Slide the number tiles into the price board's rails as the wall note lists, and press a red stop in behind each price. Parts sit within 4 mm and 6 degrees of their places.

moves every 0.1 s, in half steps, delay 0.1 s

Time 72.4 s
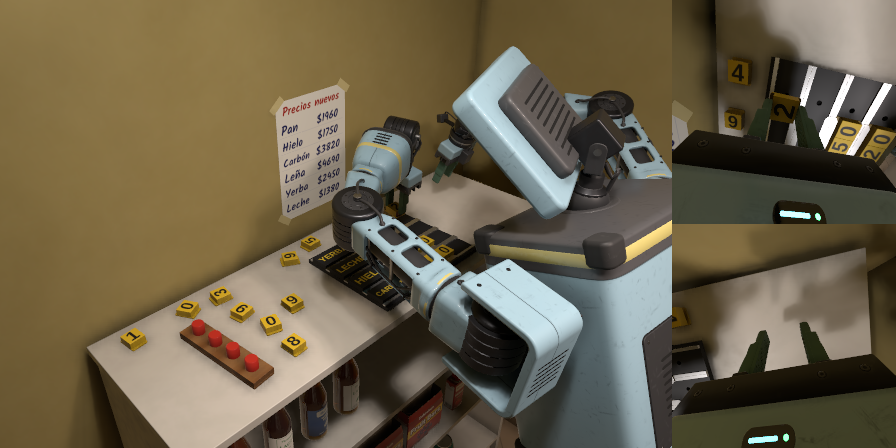C531 R573677607476594525571500571044e658619568 L538675564500598518567513427033e509634481

L506528508
L498520502
L498512500
hold
hold
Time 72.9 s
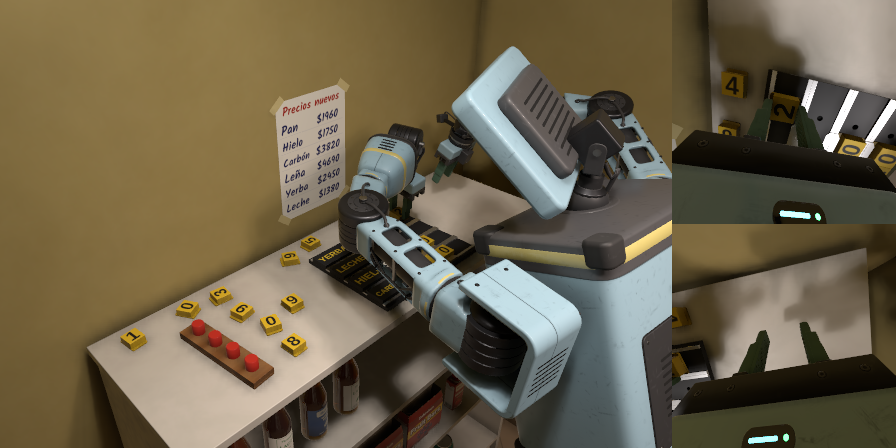C531 R573677607476594525571500571044e658619568 L539680566500598518567514427033e512637484

hold
L500510498500498500500
L500520498
L502518496
L504506496498500498500
L502506498489500489500
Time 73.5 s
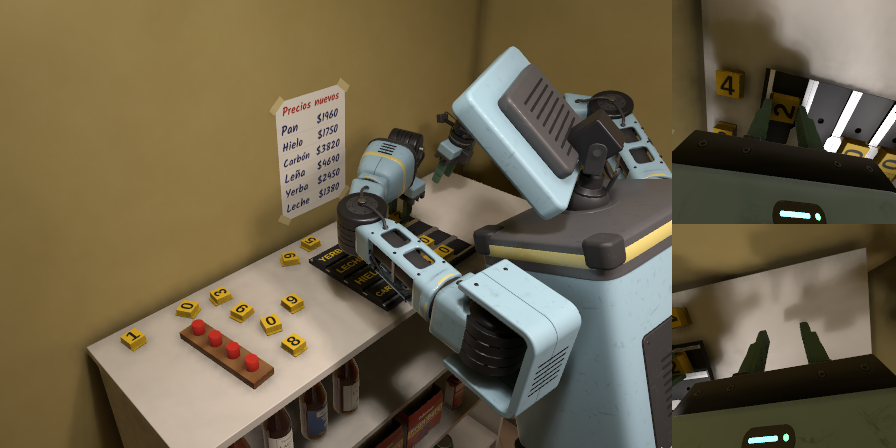C531 R573677607476594525571500571044e658619568 L539682565500598518568514428033e512638484

L500510502481500481500
L500510502485500485500
L500508502
L500508502
hold
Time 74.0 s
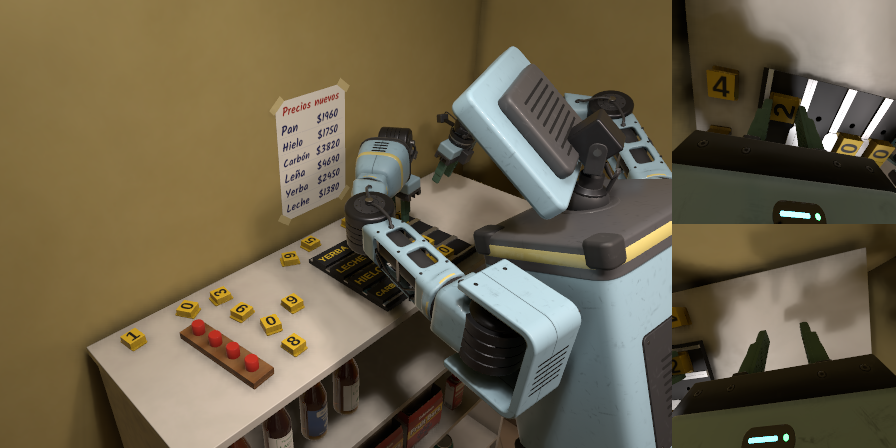C531 R573677607476594525571500571044e658619568 L539683565509599508569500427033e516639486

R500500502
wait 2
L494506496
L487506489
L477504481
L471504472
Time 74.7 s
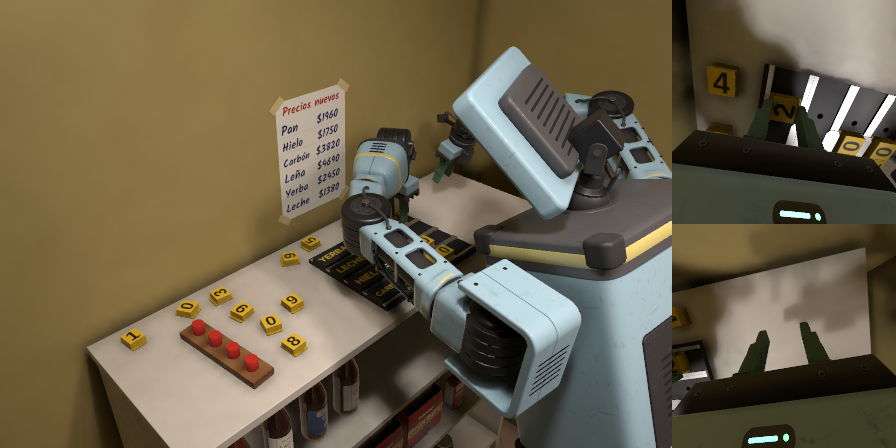C531 R573677607476594525571500571044e658619568 L538683564509599509569501427033e514639485

L471504472
L475504477
L483504485
L490504491500500500511
hold
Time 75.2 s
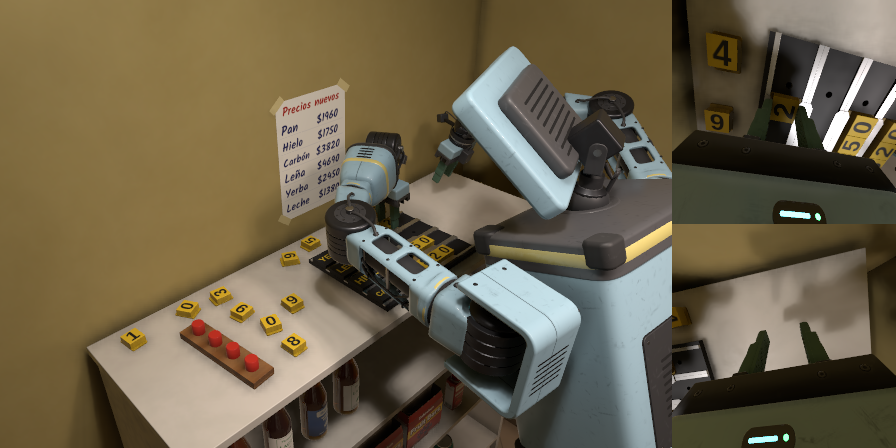C531 R573677607475594525571500571044e658619568 L532683558509599509569500427033e506640480

hold
hold
hold
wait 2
L498486500
R498500498 L496474498500496500500
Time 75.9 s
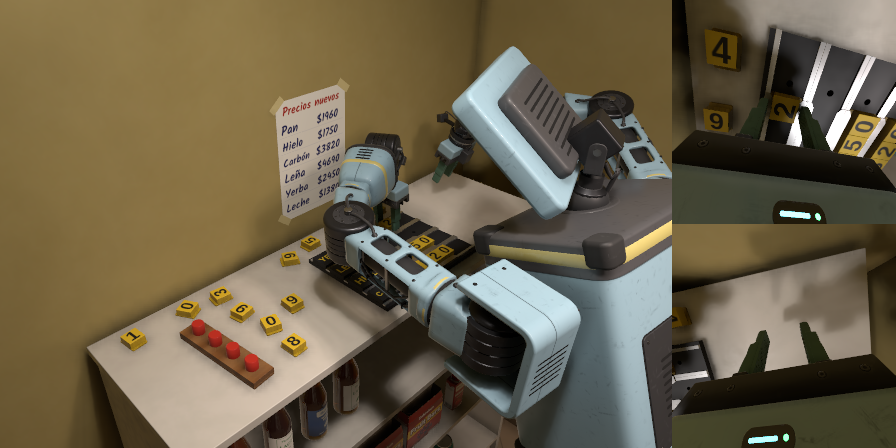C531 R573677607476594525571500571044e658619568 L531684558509599509569500427044e506640479

R492500496 L484472495500480498500
R481502489 L466480490502462496500
R449504471 L443488483506442494500
R416504454 L423496476510424495500
R391502438 L413500471510416497500
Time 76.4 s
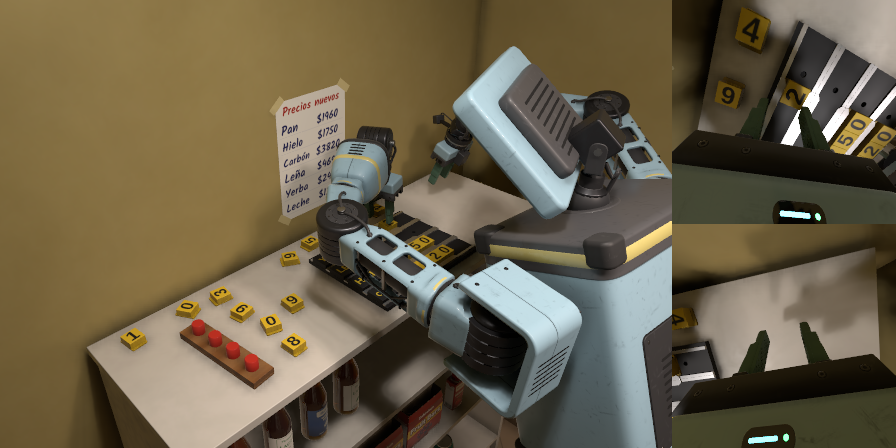C531 R568677605475594525571500571044e654618568 L525678556508599514586500448044e501638475

R377504430 L409500469510414499500
R377506430 L409500471512414499500
R383506434 L407500471512414501500e465492448
R408510449 L411502469512416503500
R438512465 L415502470510418505500
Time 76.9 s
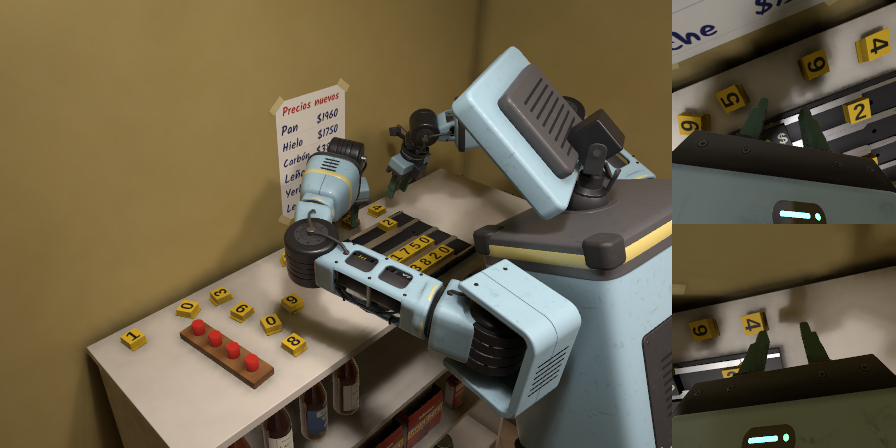C531 R536678587476594525571499571044e625620560 L500678548493596526597500525044e488638459

R469514482 L433506475508432504500
R490512495 L455508484506452504500
R500510502 L476512493502472504500
R500506500498498500500 L490514497
R500502500 L498510500
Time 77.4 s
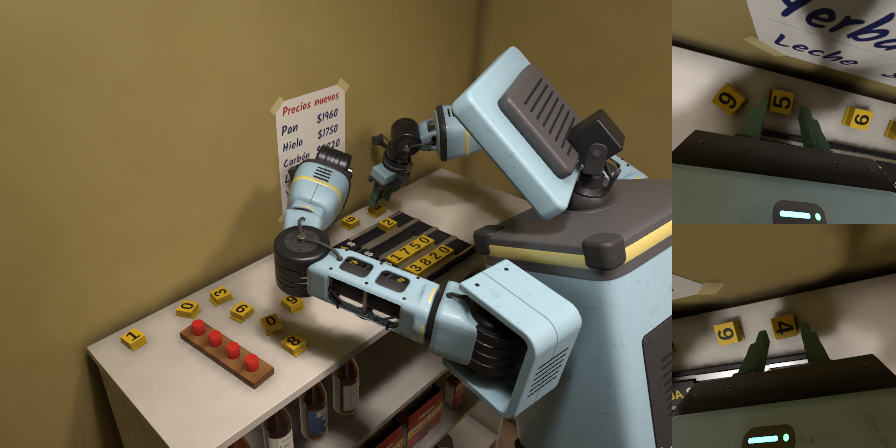C531 R528681582476594525571499571044e617623557 L485679543476594525570499571044e485638453

hold
L502502500
hold
hold
hold
R500506500 L500506498
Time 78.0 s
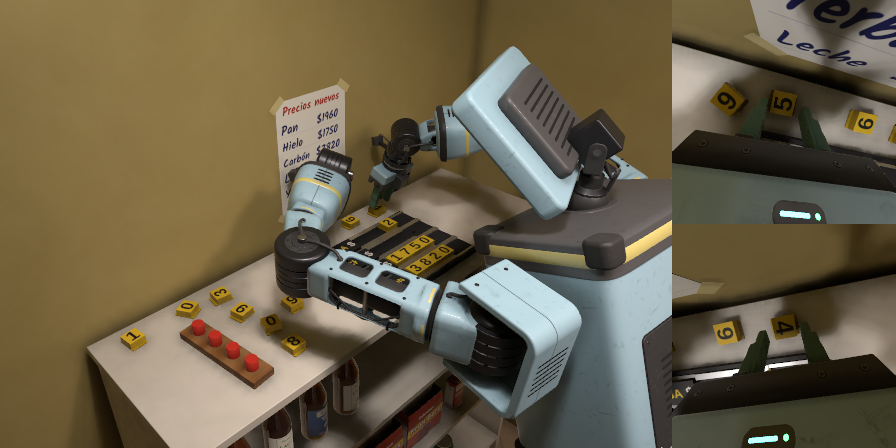C531 R528682582476594524570500571044e617623557 L484681543475594524570500572044e485639454

R502514500 L500512498
R502522500e500502500 L500518500
R500522502 L502520500
R498516500 L502516500
R500514500500502500481 L500514498500498500481
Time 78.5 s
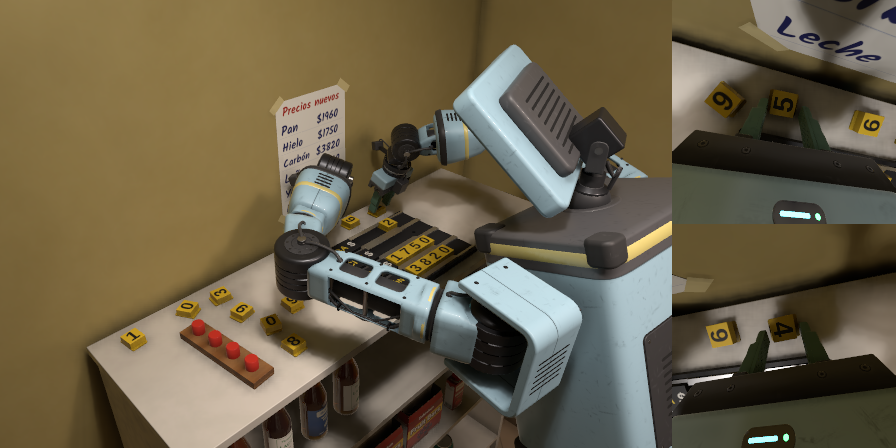C531 R528686582476594524570500571044e617624557 L485685542475594524570500572044e485639453

hold
L500500500500500500500
hold
R500498500
R500488498500498500500
R502472498500494500500
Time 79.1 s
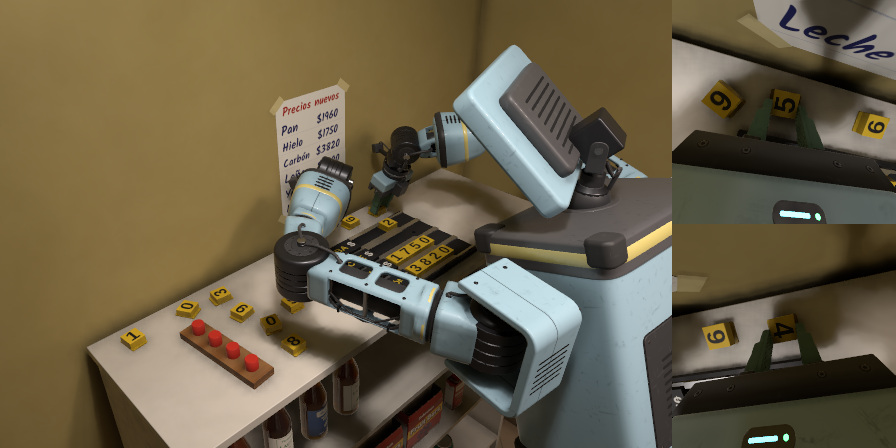C531 R528687582476594524571500571033e616624557 L485686542475594524569500572033e485640453

R506452492502476498500
R511442487504456498500
R519458479506432496500
R526484469506412496500
R530498465508400498500
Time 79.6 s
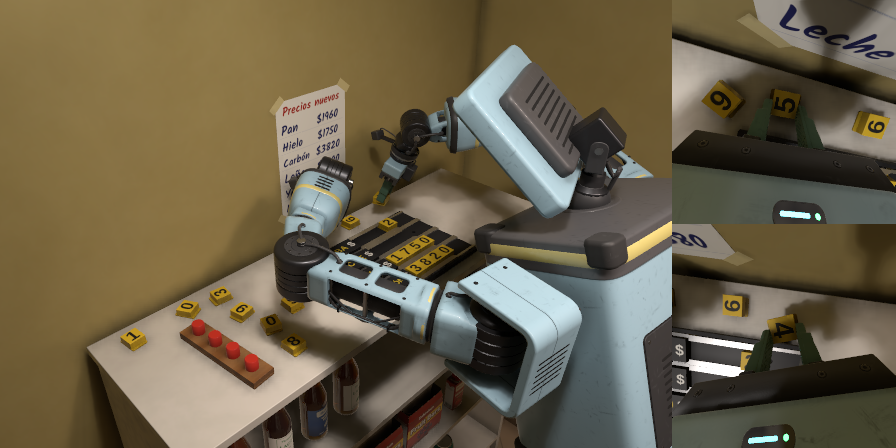C531 R531676578470594516537496593033e623620559 L485686542475594524569500572033e485640453

R532500464510396501500
R532502464510398501500
R530502465508404502500
R524508471506420502500e521518511
R517514481506440502500e512514507
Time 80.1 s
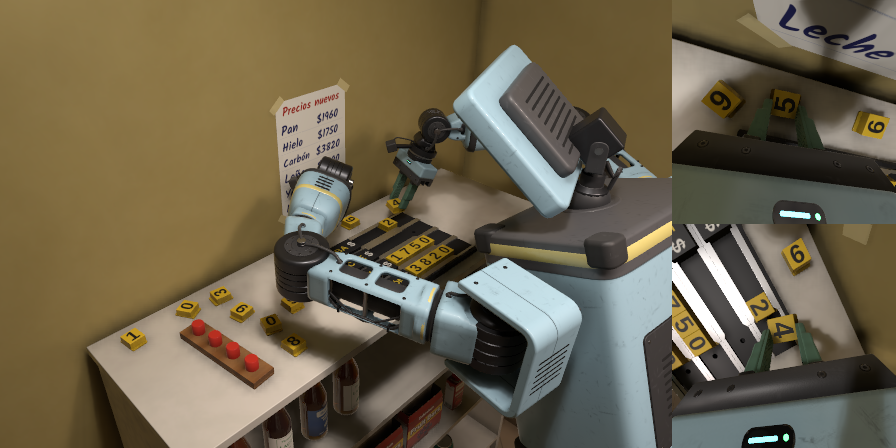C531 R539676569464593492449488585033e635626566 L485686542475594524569500572033e485640453

R509516490504466502500e504518506
R502516496e502516504
R500516498500498498500e498506500
R500504500500500500500
hold
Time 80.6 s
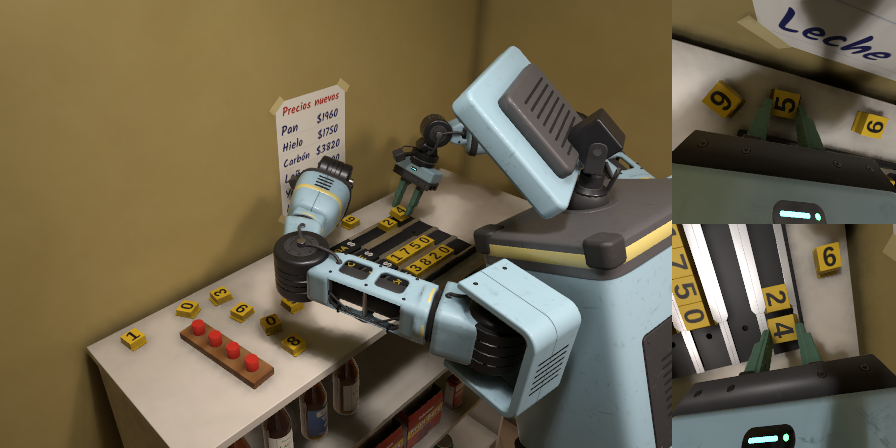C531 R541680567466593486432486572033e636630567 L485685542475594524569500572033e485641453

hold
hold
R498512500500500498500
R498522498
R500520496498500498500
R502508498496500496500
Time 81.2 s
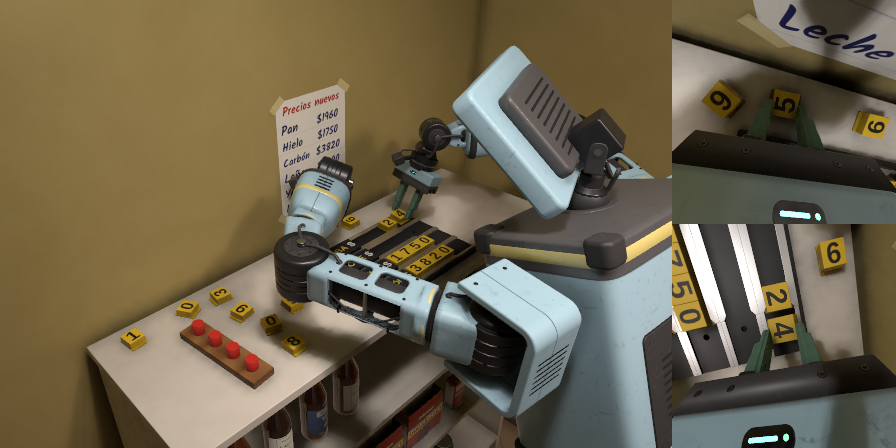C531 R541683566467593486432487572033e636631568 L485686542475594524569500572033e485641453

R502506500489500489500
R500508500481500483500
R498508500487500485500
R498508500496500494500
hold
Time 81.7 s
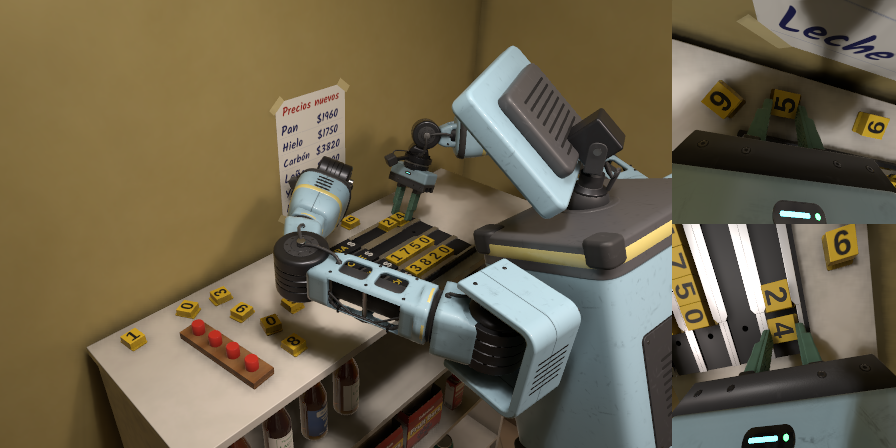C531 R541684567476594476432501573033e630633566 L485686542475594524569500572033e485641453

hold
hold
R494506496
R489504489
R479504479
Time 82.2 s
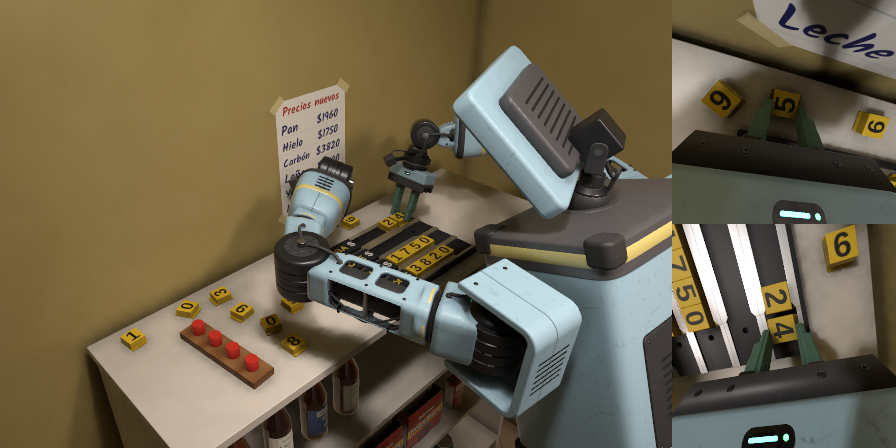C531 R540684566476594476432501573033e629633566 L485686542475594524569500572033e485641453

R471504472
R471504472
R475504477
R483504485
R490504491500500500511
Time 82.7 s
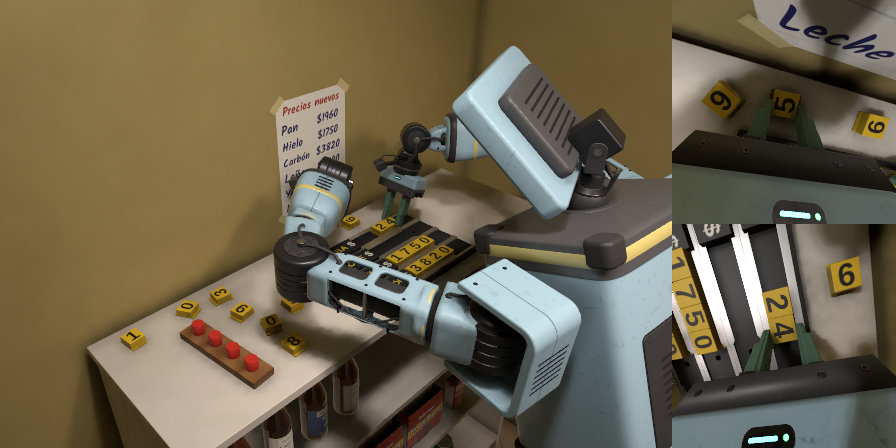C531 R534684560476594476432501573033e623633563 L485686542475594524569500572033e485641453

R496504496
hold
hold
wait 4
R500500502
hold
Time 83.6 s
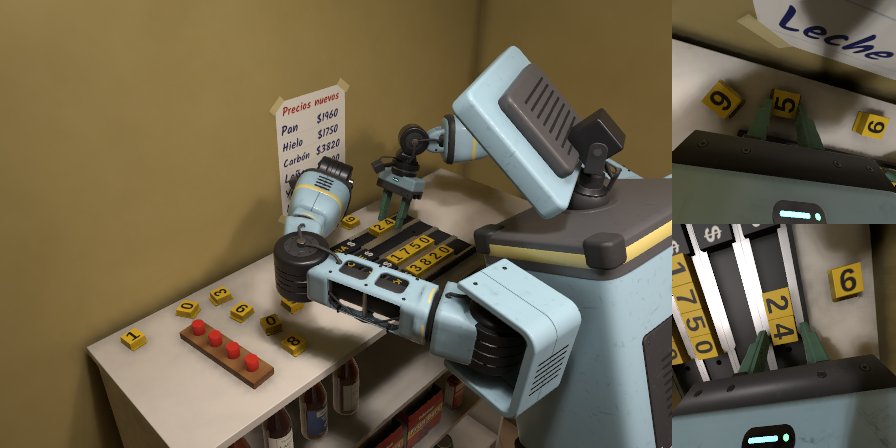C531 R533685559476594477432501573044e622633562 L485686542475594524569500572033e485641453

hold
hold
R502486500 L500486500
R506472504 L506472500500504500500
R519464519 L530452500498520500500
R538466536 L558446499498538502500
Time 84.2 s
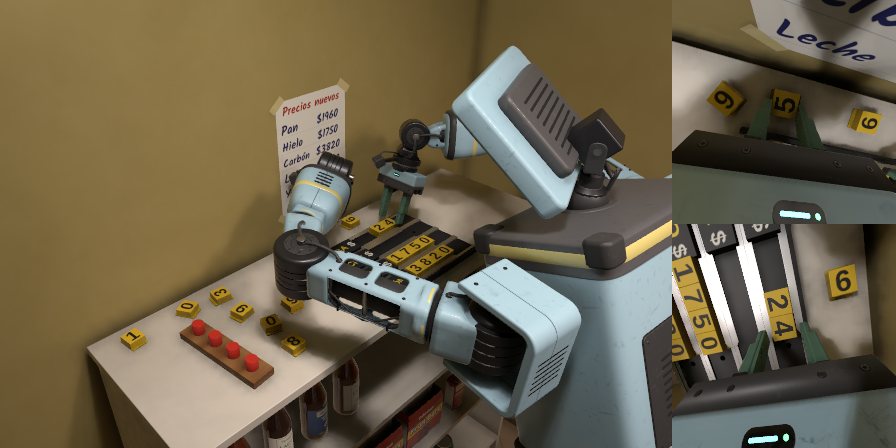C531 R534681560476594477432501573044e623632562 L486682542476594524571500570033e485639453

R563466559 L590460505498560504500
R584470578 L616484510498576506500
R595470591e575490524 L623496518498584508500
R597470593e571488518 L619500528500586506500
R599470593e565490513 L606500542500586506500
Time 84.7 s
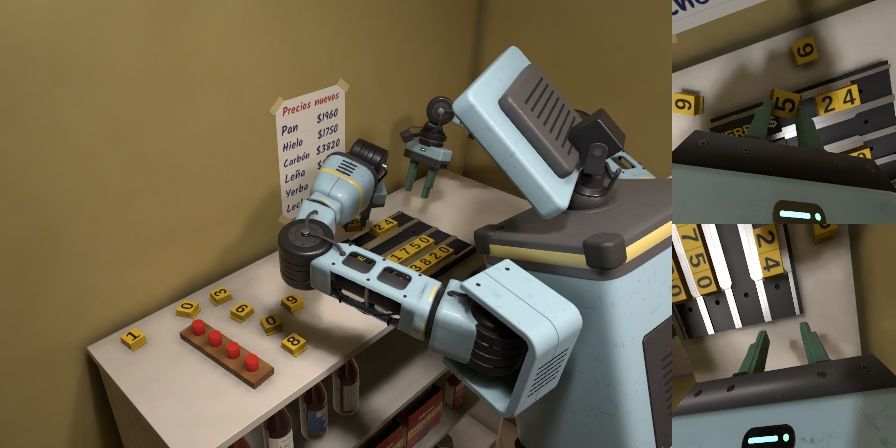C531 R554672579476594476432501573044e638629568 L513675545489594533599506513033e487636456

R595470591e554492509 L595500551502586506500
R588474583 L583502560504586506500
R573480568 L569504566504582506500
R546486544 L547508557504566504500
R523492523 L530512542506548502500
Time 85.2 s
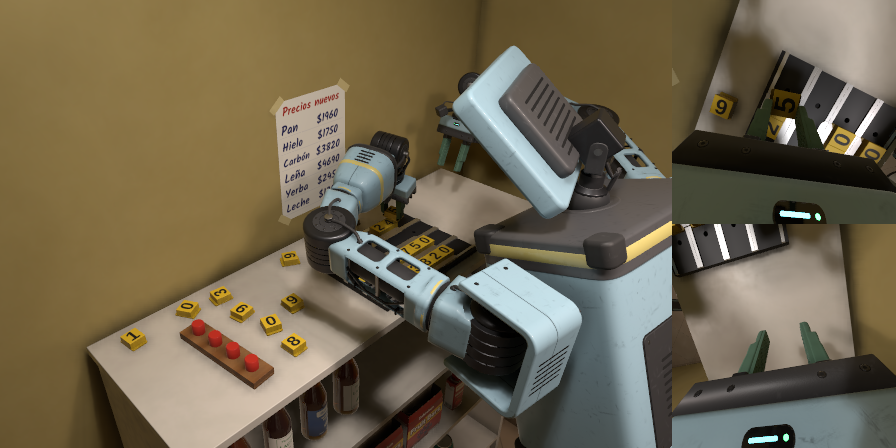C531 R577665601476594476432501573044e651627570 L536675560512593534579512440033e497638471

R508498508 L513516521504528500500
L504516506
L500512502
L500508500
hold
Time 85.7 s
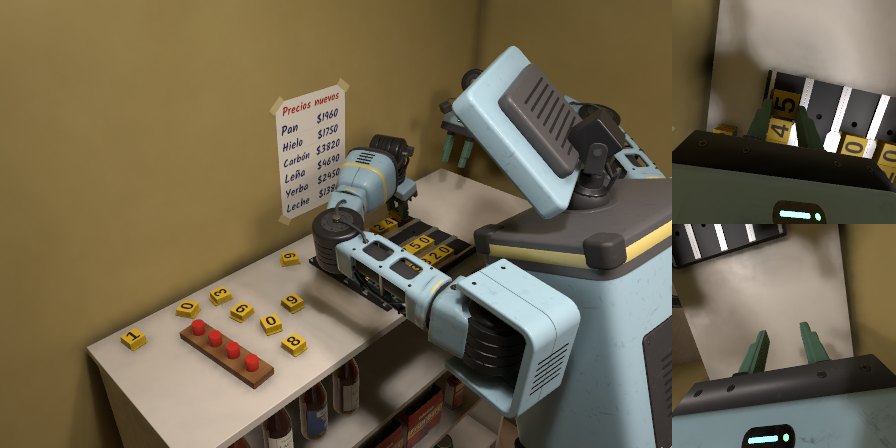C531 R578664602476594476432501573044e652627570 L538679564517593533568513428033e501641475

hold
hold
L500510500500500502500
L500520500
L502518498
L502508496496500498500
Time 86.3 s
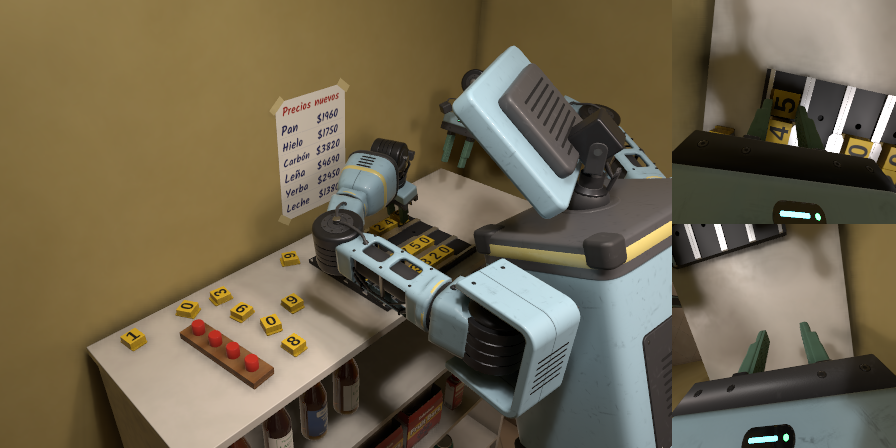C531 R578665602476594476432501573044e652627570 L539682564516593533568514428033e501642475

L500504498489500489500
L498506502481500483500
L498506502487500487500
L500506502
hold
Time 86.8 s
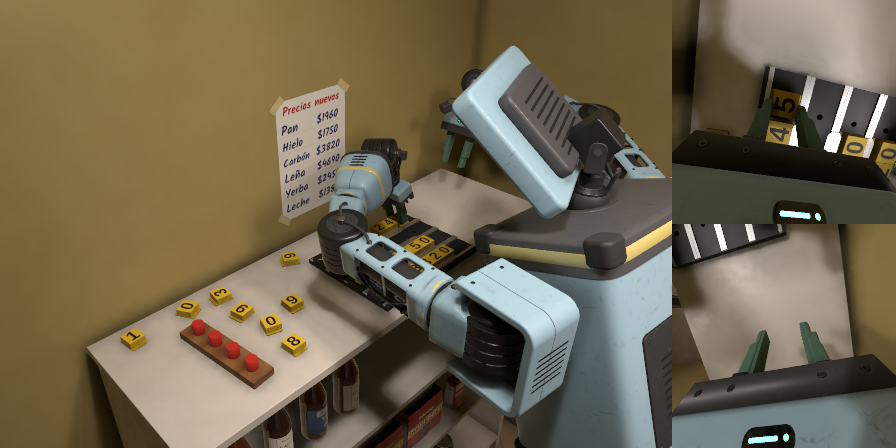C531 R578665602476594476432501573044e652627570 L538683564525594524568501427033e503644478

hold
R500500500
hold
L498504500
L494504496
L487504489
L477504479
L471504472
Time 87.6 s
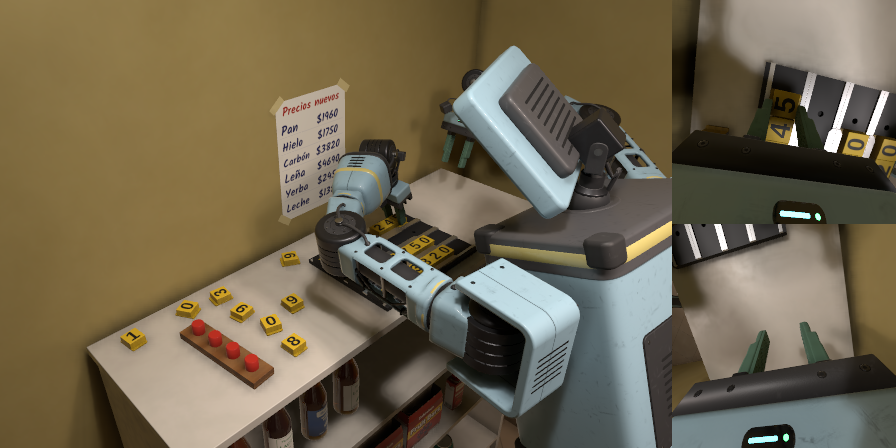C531 R579664602476594476432501573044e652627570 L537683563525594524568501427033e502644476

L469504472
L473504477498500500500
L483504485
L490502491500500502511
hold
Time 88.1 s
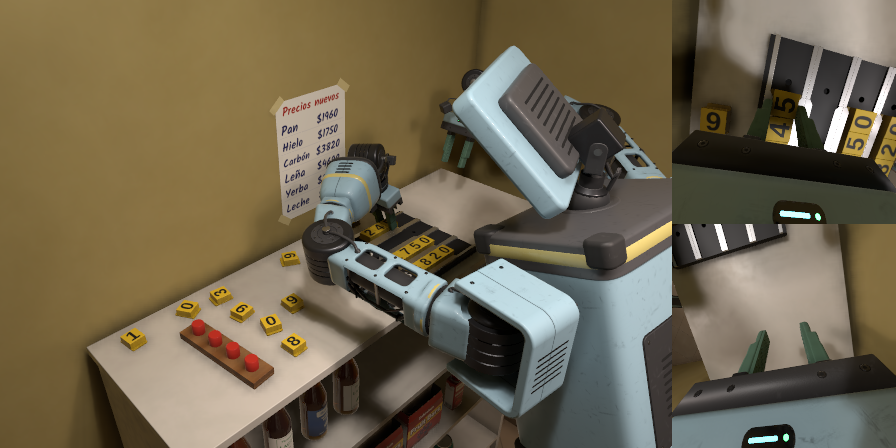C531 R578664602476594476432501573044e652627570 L531683557525594524569500427033e497645471

hold
L500500502500500500500
hold
L500500500
hold
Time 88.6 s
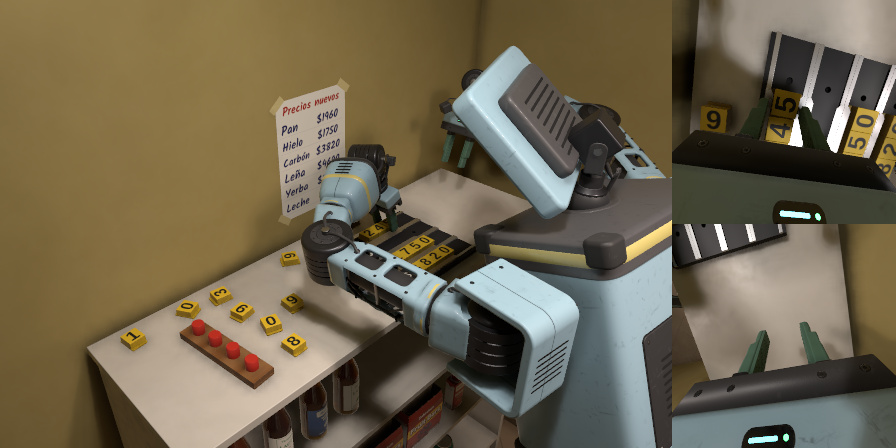C531 R578664602476594476432501573044e652627570 L530683557525594524569501427044e496645470

hold
L498486500
L496472496500496500500
L485462483498478500500
L470464462496458502500
L449474437496436504500e453470436
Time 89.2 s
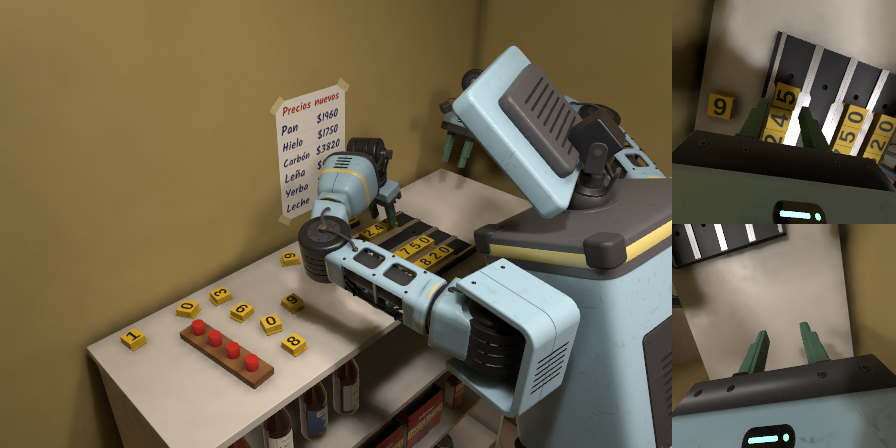C531 R578664602476594476432501573044e652627570 L528677554522594526576500435044e495642469

L432492416494418504500e446474417
L423500404492408502500
L419502400490406499500
L419502398490404497500
L421502398490404497500
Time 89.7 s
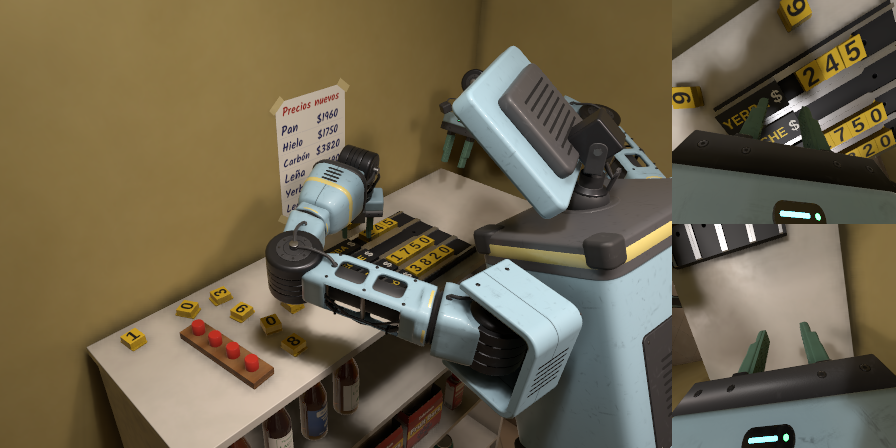C531 R578664602476594476432501573044e652627570 L509675531497596528600500509044e482637447

L421500396490404497500
L421500394492404496500
L423500392492404494500e486494417
L423500392492404494500e490498417
L425500396494404494500e494504418
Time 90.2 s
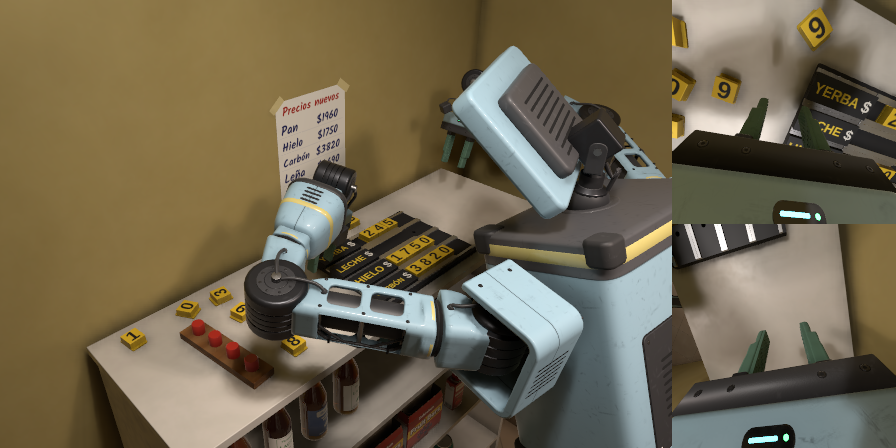C531 R578664602476594476432501573044e652627570 L488675502483598512555499583044e476636425

L427502396496406492500e498508418
L429502398496406492500e502508418
L435504405498410492500e506512428
Re500488498 L450506427500426496500e509506442
L465518448500446496500
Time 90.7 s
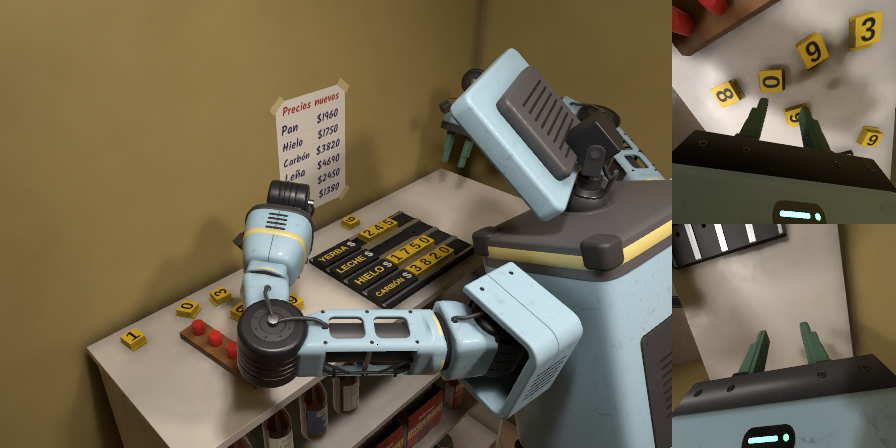C531 R578664602476594476432501573044e652627570 L470676475487599497473499596044e476638403

L481524473500470498500
L495528490498488500500
L498516500
L500508502
hold
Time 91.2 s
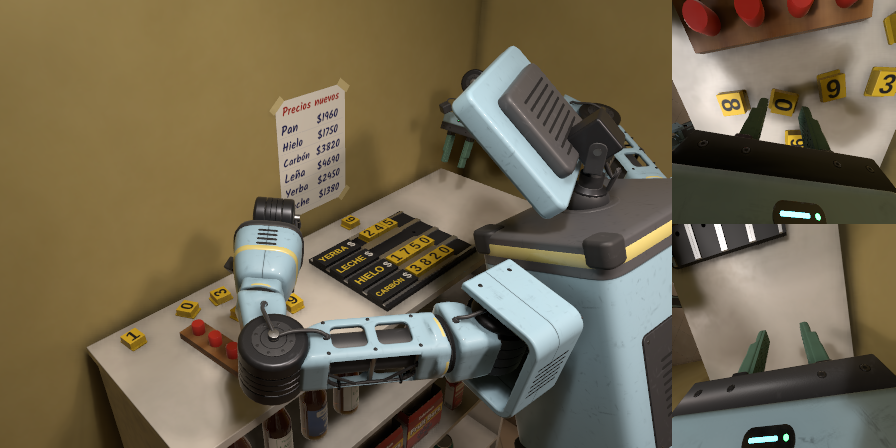C531 R578664602476594476432501573044e652626570 L466681470489599495455500589044e477640397

hold
hold
L500506500
L500512500
L500520498
L500522498500502500500
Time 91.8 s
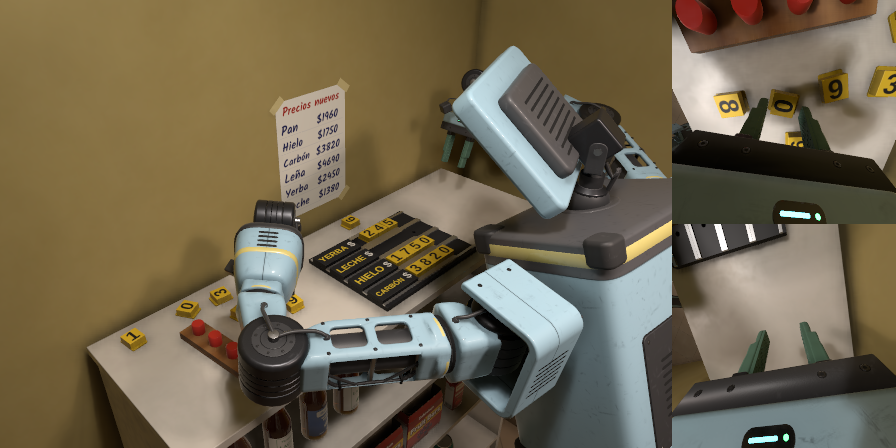C531 R578664602476594476432501573044e652626570 L466683470489599495455500589044e477640397

L500518500
L500510502500500500480
hold
L500500500
hold
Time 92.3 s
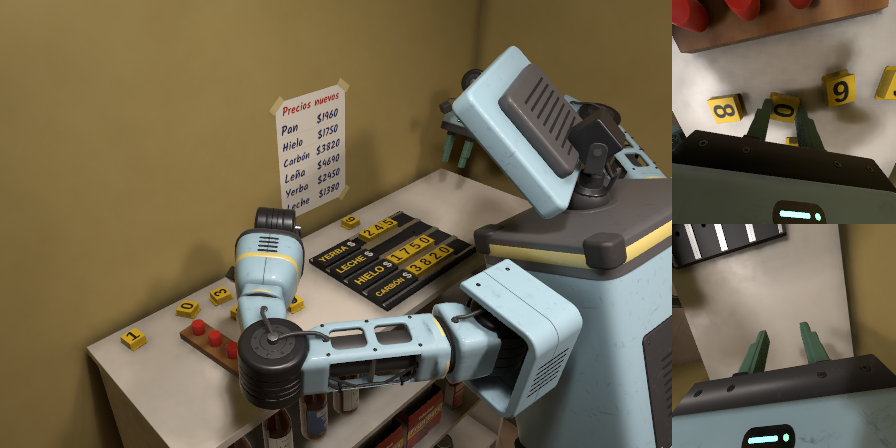C531 R578664602476594476432501573044e652626570 L466686470489599494456500590033e477641396

L500498500
L500486500
L504470504500506500500
L517450523500522498500
L532436544498542498500
L554448573496564500500
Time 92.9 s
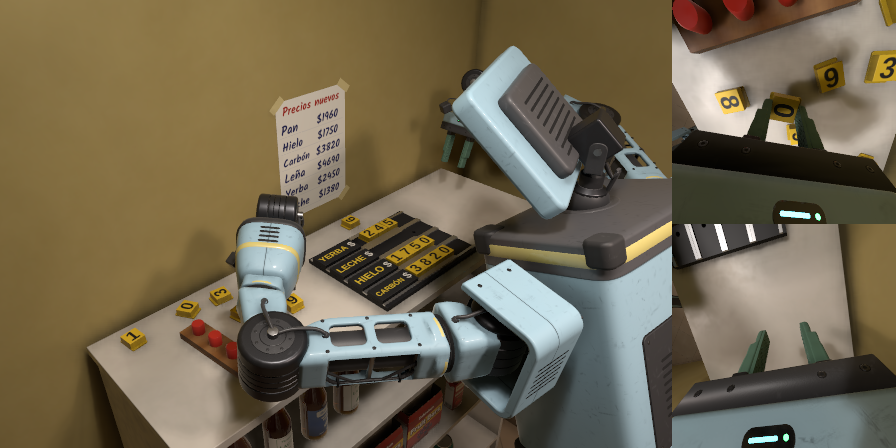C531 R578664602476594476432501573044e652626570 L468678473489599496466500594033e477640398

L571472596496582500500e493478588
L583490608496592500500e499480600
L584498612496594500500e506484608
L588500615498596502500e514490613
L588502613498594502500e522492611
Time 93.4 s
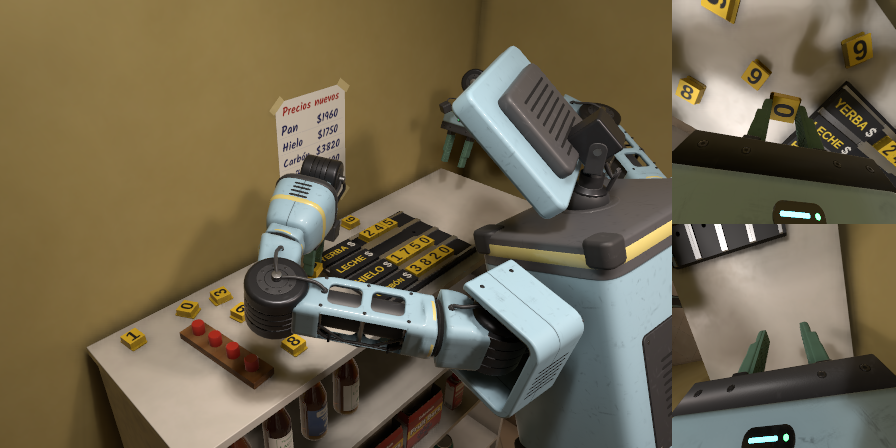C531 R578664602476594476432501573044e652626570 L489673500487599500544505590033e476634423

L586500613498594502500e530492608
L586500613500596502500
L586500613500594504500
L588500615500594504500
L588500615502596504500
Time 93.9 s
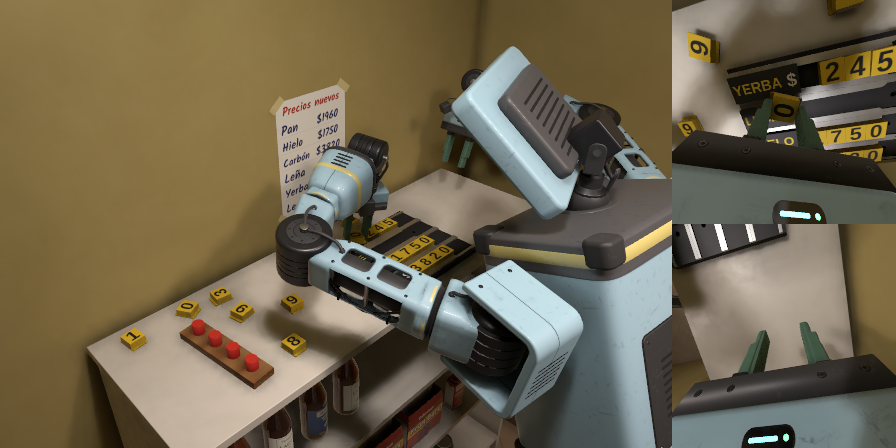C531 R578664602476594476432501573044e652626570 L512673531489599509597509523033e486632454

L588500615504596504500
L586502611504594504500
L581504604504590504500
L562512581504574502500
L541520556504552502500
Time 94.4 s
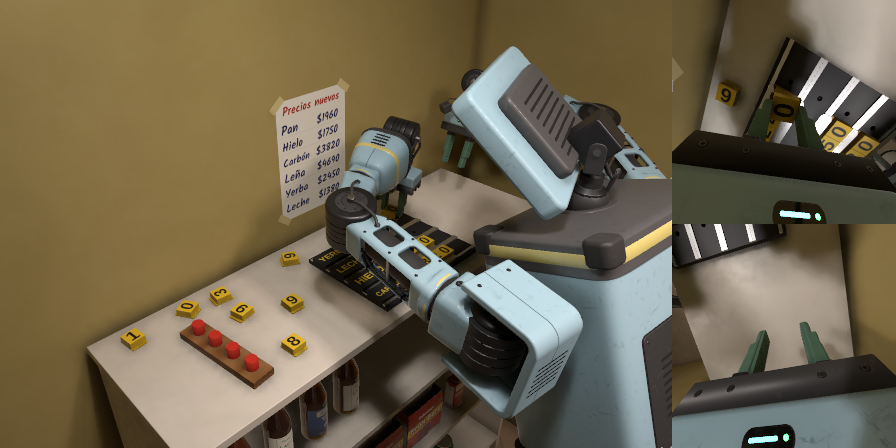C531 R578664602476594476432501573044e652626570 L536673560496599516580512441033e506633479

L519526529504530500500
L505528510502512500500
L498520502
L500510500
L500504500
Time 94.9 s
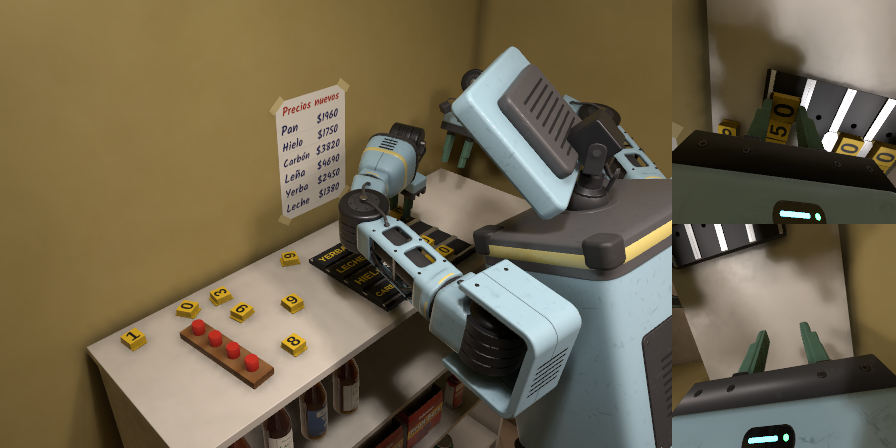C531 R578664602476594476432501573044e652626570 L540679565499598518567514427033e513637484

hold
hold
hold
L498510500
L498520500
L500516498
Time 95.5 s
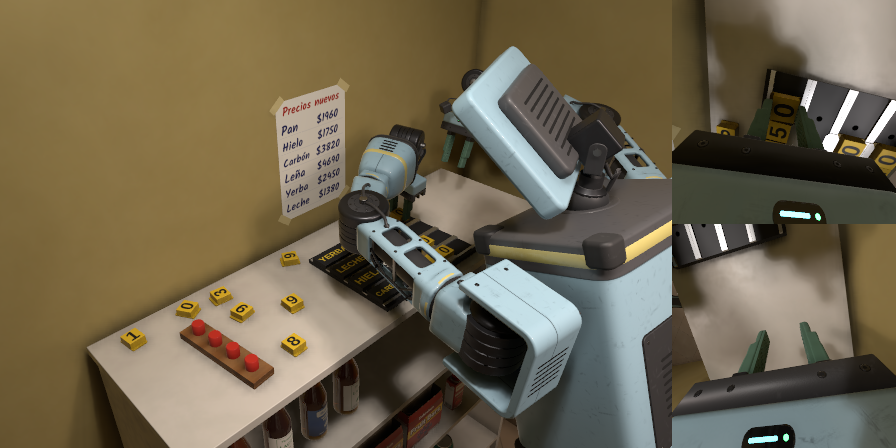C531 R578664602476594476432501573044e652626570 L540681565499598518567514427033e512637484

L502506496498500498500
L500504498489500489500
L498506500481500483500
L500506502487500487500
L500506504
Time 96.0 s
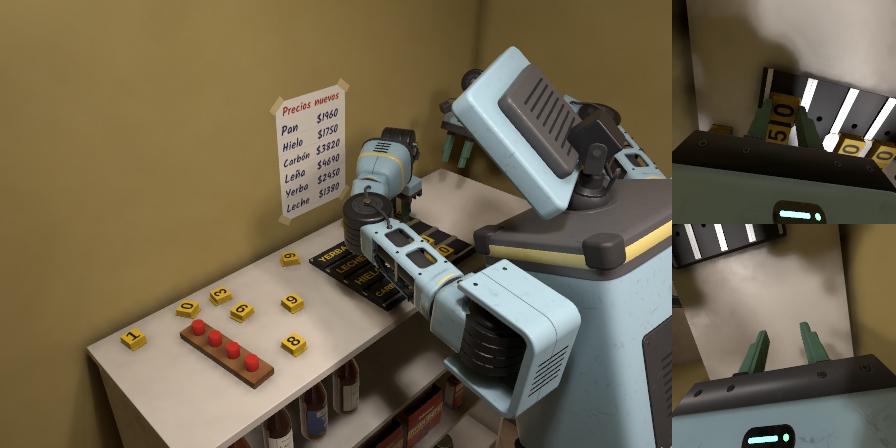C531 R578664602476594476432501573044e652626570 L539683565507599509568501427033e515639486

hold
hold
hold
L494504496
L489504489
L479504481
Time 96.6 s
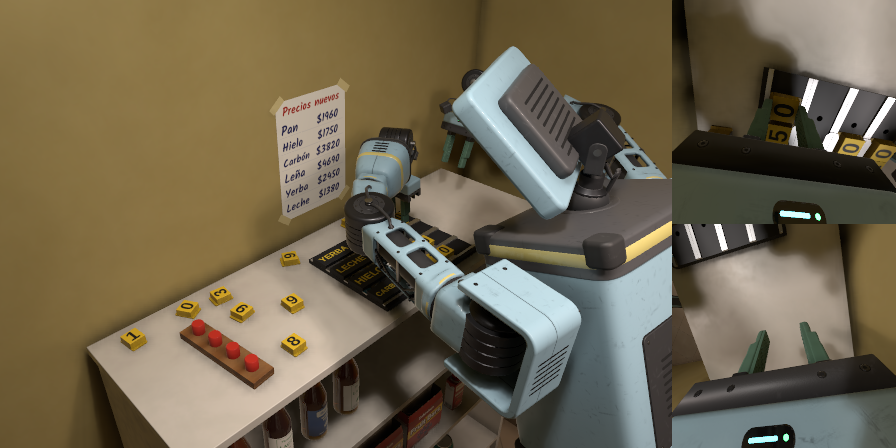C531 R579665602476594476432501573044e652626570 L539683565508599509568501427033e515639486

L473502475
L471502474
L475502479
L481502483
L489502489
